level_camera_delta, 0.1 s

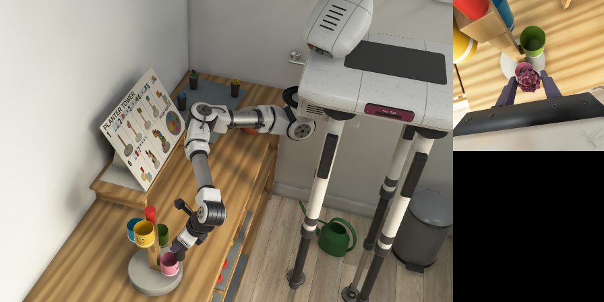R -102 1203 949, -44 87 23, 45 -1 89, 48. Base. Camera 2164, 2 66 75, 100 -4 0

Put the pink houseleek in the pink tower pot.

R474509497500500500494 B500500500
